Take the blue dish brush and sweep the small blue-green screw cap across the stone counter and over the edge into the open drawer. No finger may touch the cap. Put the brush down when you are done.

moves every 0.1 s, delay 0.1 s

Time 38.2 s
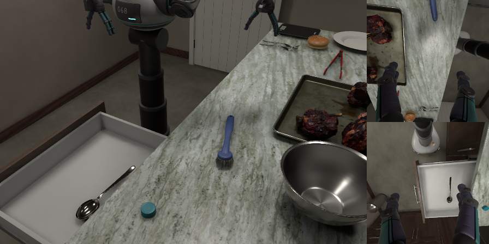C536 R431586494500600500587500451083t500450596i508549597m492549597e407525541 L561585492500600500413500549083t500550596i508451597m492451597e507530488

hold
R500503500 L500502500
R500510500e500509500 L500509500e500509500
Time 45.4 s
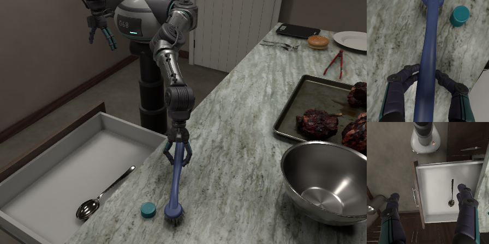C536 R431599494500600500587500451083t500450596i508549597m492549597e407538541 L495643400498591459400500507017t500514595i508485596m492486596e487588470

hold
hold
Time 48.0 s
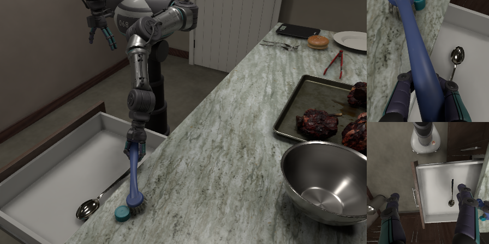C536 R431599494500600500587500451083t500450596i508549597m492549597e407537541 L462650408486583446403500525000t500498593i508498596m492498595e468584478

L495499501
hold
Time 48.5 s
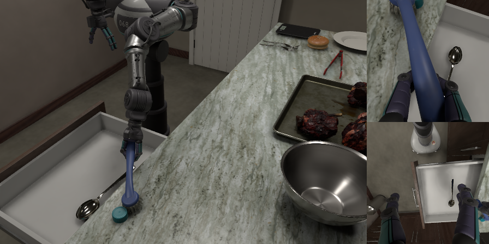C536 R431599494500600500587500451083t500450596i508549597m492549597e407537541 L461649408486583446403500525000t500498593i508498596m492498595e467584478

L506495499499501500500
L509491498498503501500e505491497
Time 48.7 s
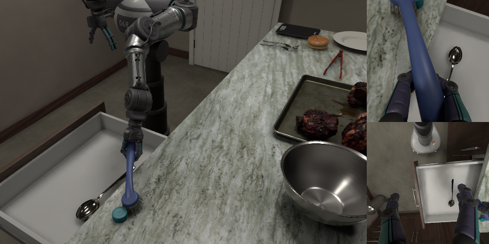C536 R431599494500600500587500451083t500450596i508549597m492549597e407537541 L462649408486583446403500525000t500498593i508498596m492498595e468583478

L513489495498505501500e509491495
L517490489498505501500e514496493
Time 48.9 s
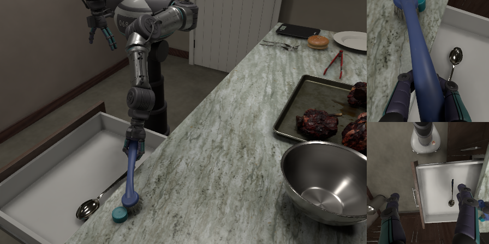C536 R431599494500600500587500451083t500450596i508549597m492549597e407538541 L464647407484582445404500528000t500498593i508498596m492498595e470581477

L518492484497506501500
L517495482497506501500m500505498
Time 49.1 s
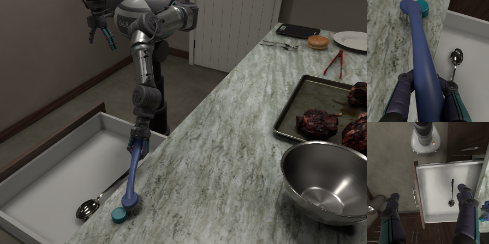C536 R431599494500600500587500451083t500450596i508549597m492549597e407538541 L468645404481581445405500532000t500498593i508498595m492498595e474581475

L514499482498504501500
L510500486498503500500
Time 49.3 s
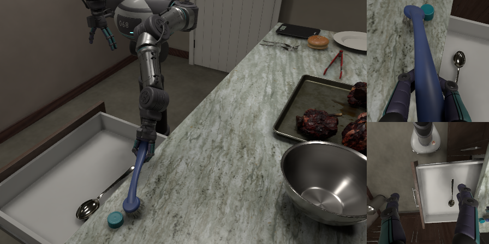C536 R431599494500600500587500451083t500450596i508549597m492549597e407538541 L472644400478580444407500536000t500498593i508498595m492498595e478584473

L506500491t500494497i500507497m500506497
L503500496499501500500t500492495i500509496m500508496
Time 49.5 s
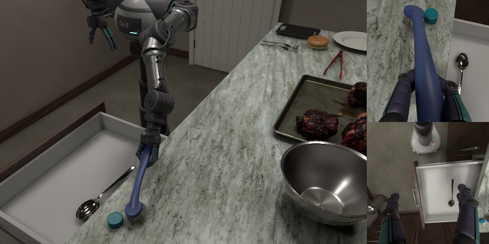C536 R431599494500600500587500451083t500450596i508549597m492549597e407538541 L473644397477579443407500538000t500498593i508498595m492499595e481587472

Lt500490494i500510495m500510495
Lt500488492i500511493m500511494
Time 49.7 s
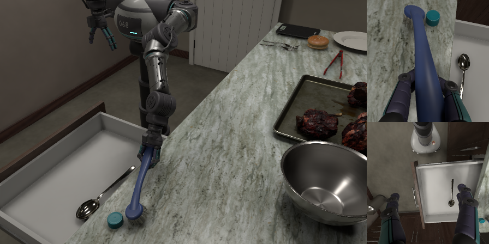C536 R431599494500600500587500451083t500450596i508549597m492549597e407538541 L474644397476579443408500539000t500498593i508499595m492499595e481587471

Lt500487490i500512492m500512492
L500499500i500513492
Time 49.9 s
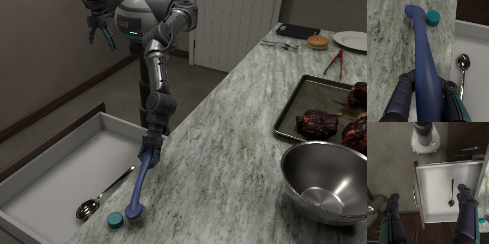C536 R431599494500600500587500451083t500450596i508549597m492549597e407538541 L474644397476579443408500539000t500497593i508500595m492501595e481587471

R500502500 Lt500487490i500512493m500511493
R500506500e500506500 Lt500489492i500511494e498501501
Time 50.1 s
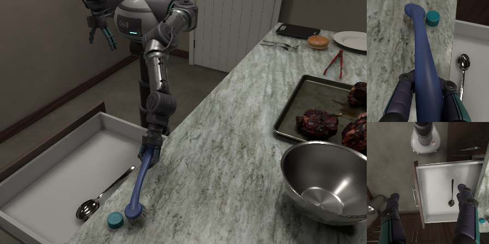C536 R431599494500600500587500451083t500450596i508549597m492549597e407538541 L474644397476579443408500539000t500495591i508502593m492505592e481587471

R500511501e500512501 L500499501i500509495m500507496e497502501
R500514501e500515501 Li500510495e497503502
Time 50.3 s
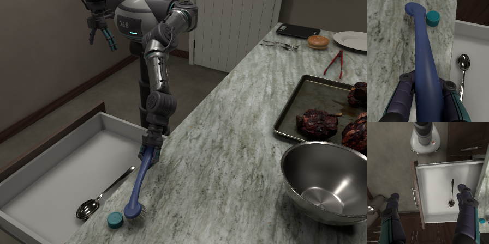C536 R431601494500600500587500451083t500450596i508549597m492549597e407540541 L474644397476579443408500538000t500494590i508502593m492506591e481588472

R500515501e500516500 L500498500t500490494i500513494m500508496e497504502
R500516500e500517500 Lm500509496e497505502
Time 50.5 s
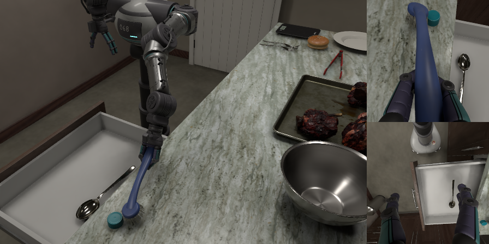C536 R431604494500600500587500451083t500450596i508549597m492549597e407544541 L474644397476579443408500539000t500493590i508502594m492506592e480589472

R500517500e500518500 Lt500489494i500514492e498505502
R500516500e500517500 Lt500488493i500514492m500510495e498506502
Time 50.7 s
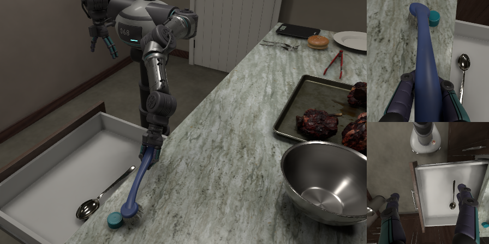C536 R431608494500600500587500451083t500450596i508549597m492549597e407548541 L474644397476579443408500539000t500493591i508502595m492506593e479590473

R500513501e500513500 L500500501t500488491i500515491e498505502
R500509501e500509500 Lt500488491m500509494e499504501
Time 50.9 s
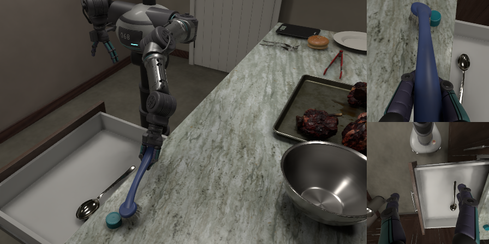C536 R431612494500600500587500451083t500450596i508549597m492549597e407551541 L474644397476579443408500538000t500493592i508502595m492508593e479591473

R500505500e500506500 Lt500488491
Lt500488492i500515491
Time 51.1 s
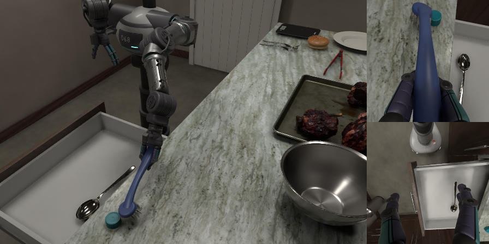C536 R431614494500600500587500451083t500450596i508549597m492549597e407553541 L474644397476579443408500539000t500492591i508503595m492508593e479592473

hold
hold
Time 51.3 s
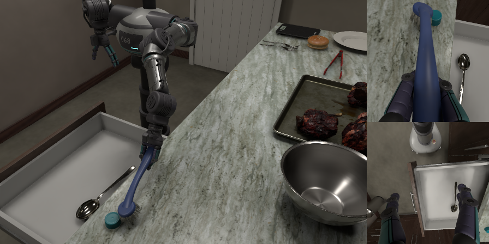C536 R431614494500600500587500451083t500450596i508549597m492549597e407553541 L474644397476579443408500539000t500492592i508503595m492508592e479592473

L500500500i500516490m500509494
hold
L501500499
L502501498499499501500
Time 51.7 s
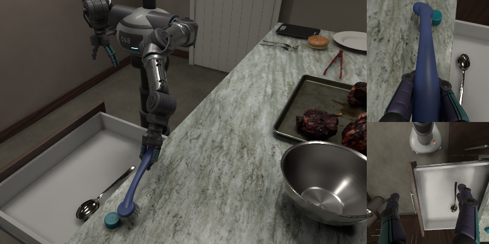C536 R431614494500600500587500451083t500450596i508549597m492549597e407553541 L474644397476579443408500539000t500492592i508503595m492509592e479592473

L502504495497497503500
L502508491496496505500
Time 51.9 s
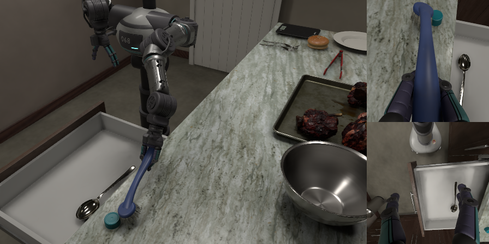C536 R431614494500600500587500451083t500450596i508549597m492549597e407553541 L474645396476578442407500537000t500492592i508503595m492509592e480593473

L502510488495495505500
L499510486494495505500
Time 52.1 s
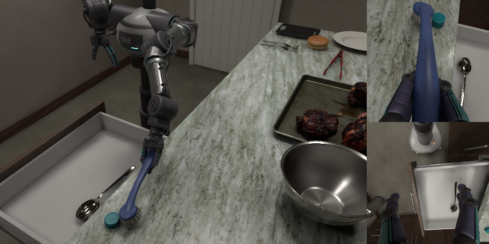C536 R431614494500600500587500451083t500450596i508549597m492549597e407553541 L475647393475575439406497534000t500492592i508503595m492509592e482596472

L497508488495496505500
L498506491496497504500
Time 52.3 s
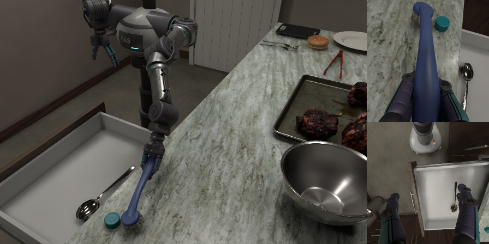C536 R431614494500600500587500451083t500450596i508549597m492549597e407553541 L474649390475571435405495531000t500492592i508503595m492509592e484601471

L498504495497498502500
hold
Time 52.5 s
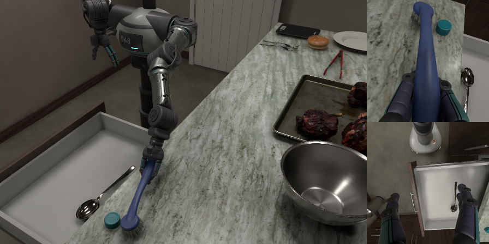C536 R431614494500600500587500451083t500450596i508549597m492549597e407553541 L474650389474569432405493529000t500492592i508503595m492509592e485603470

hold
L500499500500500500500
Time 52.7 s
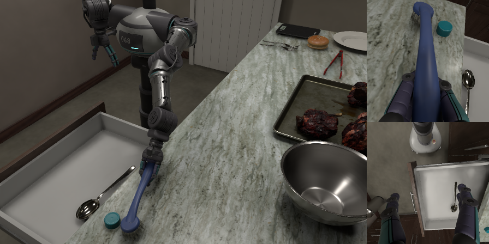C536 R431614494500600500587500451083t500450596i508549597m492549597e407553541 L474651388474568432404493529000t500492592i508503595m492509592e485603470

hold
hold
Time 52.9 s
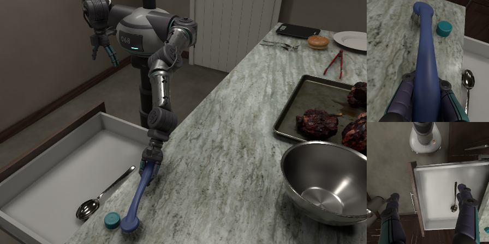C536 R431614494500600500587500451083t500450596i508549597m492549597e407553541 L474650388474569432404493529000t500492592i508503595m492509592e485604470

L498500501
L495500503
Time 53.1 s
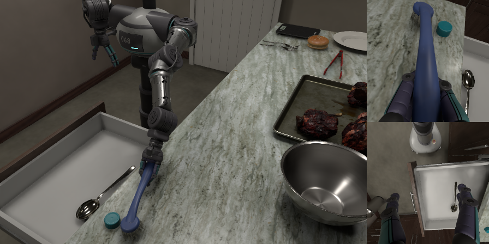C536 R431614494500600500587500451083t500450596i508549597m492549597e407553541 L474650388475569432404493529000t500492592i508503595m492509592e485604471

L490499505
L486500506
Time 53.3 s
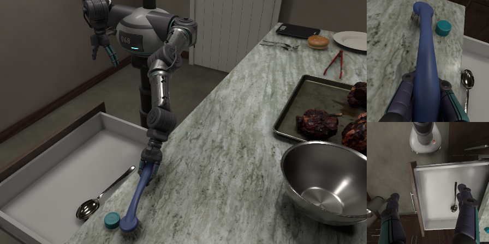C536 R431614494500600500587500451083t500450596i508549597m492549597e407553541 L472651389475569432404493528000t500492592i508503595m492509592e483602471

L482500508
L478499509
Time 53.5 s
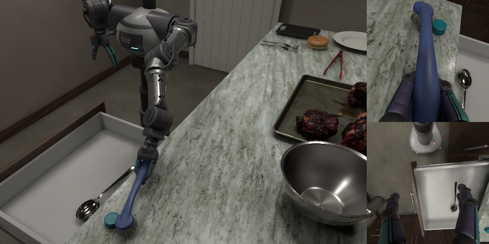C536 R431614494500600500587500451083t500450596i508549597m492549597e407553541 L469651391475569432404493529000t500492592i508503595m492509592e480601472

L477500510
L477500510
